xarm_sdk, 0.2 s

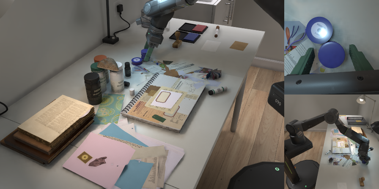R 450 -645 769, 37 -7 -93, -20 -98 -1, 66. Camera 796 518 1385, -22 -79 -57, -96 29 -3
arm.set_servo_cartesian([450.0, -644.6, 768.9, -179.6, -21.9, -11.8])
arm.set_gripper_position(513)

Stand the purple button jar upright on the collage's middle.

arm.set_servo_cartesian([451.1, -644.8, 766.5, -179.8, -22.1, -11.7])
